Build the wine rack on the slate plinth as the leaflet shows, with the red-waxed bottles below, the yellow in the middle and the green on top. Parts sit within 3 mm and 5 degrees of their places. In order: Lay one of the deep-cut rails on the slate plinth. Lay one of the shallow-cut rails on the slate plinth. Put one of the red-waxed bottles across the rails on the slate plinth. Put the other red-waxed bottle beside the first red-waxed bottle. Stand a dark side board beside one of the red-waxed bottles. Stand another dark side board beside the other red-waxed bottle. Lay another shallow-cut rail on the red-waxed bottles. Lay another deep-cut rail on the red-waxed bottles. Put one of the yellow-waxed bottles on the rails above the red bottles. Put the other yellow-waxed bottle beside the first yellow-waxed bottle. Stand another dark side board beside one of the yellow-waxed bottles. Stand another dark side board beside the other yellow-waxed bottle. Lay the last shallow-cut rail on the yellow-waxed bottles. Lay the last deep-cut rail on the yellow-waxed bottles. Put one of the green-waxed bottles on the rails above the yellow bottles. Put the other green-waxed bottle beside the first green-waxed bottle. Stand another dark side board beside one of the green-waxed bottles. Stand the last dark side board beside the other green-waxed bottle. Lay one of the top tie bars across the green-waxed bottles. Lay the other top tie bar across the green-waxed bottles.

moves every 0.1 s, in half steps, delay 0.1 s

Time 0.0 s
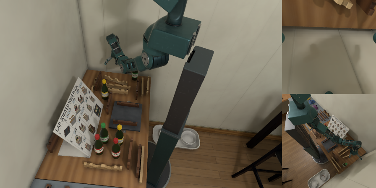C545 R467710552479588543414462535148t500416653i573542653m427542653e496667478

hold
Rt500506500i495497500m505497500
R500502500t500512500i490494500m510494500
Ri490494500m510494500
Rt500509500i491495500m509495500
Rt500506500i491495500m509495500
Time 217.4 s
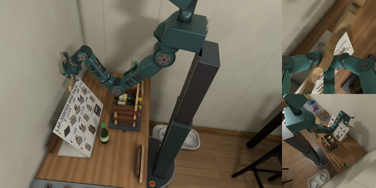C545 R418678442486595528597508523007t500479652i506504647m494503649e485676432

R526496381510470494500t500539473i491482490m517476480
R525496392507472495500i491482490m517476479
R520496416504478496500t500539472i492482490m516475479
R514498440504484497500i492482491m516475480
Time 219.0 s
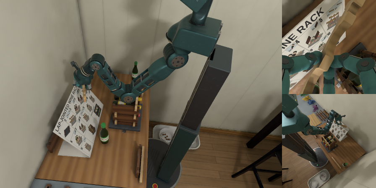C545 R443677438489594533597503525007t500479652i507504647m494503649e505676425

Ri495481492m516476481 B447504424
Ri495481492m516476481 B448504426
Ri495481492m516476481 B451503431
Ri495481492m516476481 B456503439
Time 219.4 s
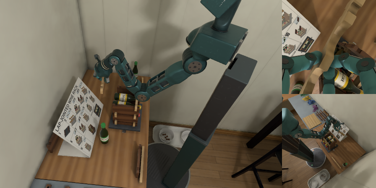C545 R469677455496594535600503503007t500479652i507504647m494503649e526676429

Ri495481492m516476481 B464502448
R496502500i495481492m516476481 B472502461
R493502501i495481492m516476481 B482501477
R493502501i495481492m516476481 B492501490
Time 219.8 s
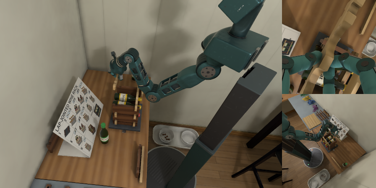C545 R485676462500594535600503491007t500479652i507504647m494503649e539677429

R494502499i495481492m516476481
Ri495481492m516476481
Ri495481492m516476481
Ri495481492m516476481
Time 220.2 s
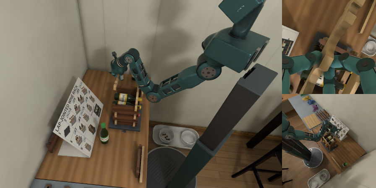C545 R484677462501594535600502491007t500479652i507504647m494503649e539676428

Ri495481492m516476481
R503498499i495481492m516476481
Ri495481492m516476481
Ri495481492m516476481
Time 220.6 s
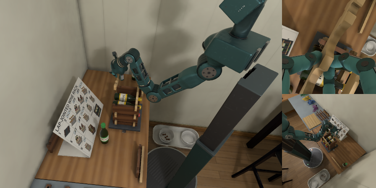C545 R485677461501594535600503490007t500479652i507504647m494503649e539676428

Rt499539472i495481492m516476481
Rt499539472i495481492m516476481
R502508487500498500500i495481492m516476481
R504524470499496502500i495481492m516476481
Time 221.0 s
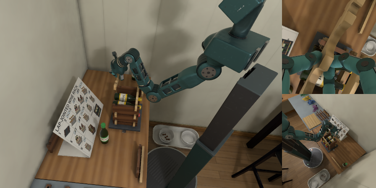C545 R485677461501594535600503491007t500479652i507504647m494503649e539677428

R505544449499494502500i495481492m516476481
R506562434499492502500i495481492m516476481
R507566437499490502500i495481492m516476481
R505560453i495481492m516476481
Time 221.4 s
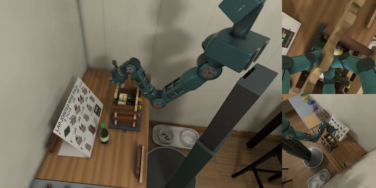C545 R486689449498594535600504496007t500479652i507504647m494503649e548684421

R504544475497496501500i495481492m516476481
R502522492i495481492m516476481
Ri495481492m516476481
Ri495481492m516476481
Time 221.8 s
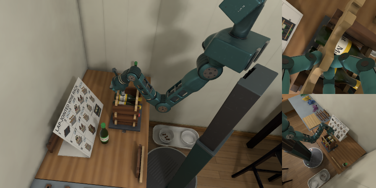C545 R486695446497594533600504498007t500479652i507504647m494503649e553687419

Rt499539472i495481492m516476481
R500500500501500498500t499539472i495481492m516476481
R500504500502502496500t499539472i495481492m516476481
R500506500502502496500t499539472i495481492m516476481
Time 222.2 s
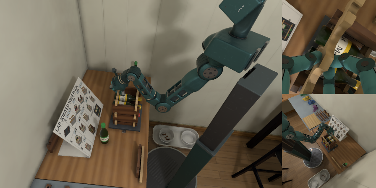C545 R486695446499594534600503497007t500479652i507504647m494503649e552686419

R498504499502502496500t499539472i495481492m516476481
R498504499502502496500t499539472i495481492m516476481
R500504500503502495500t499539472i495481492m516476481
R500504500503502495500t499539472i495481492m516476481
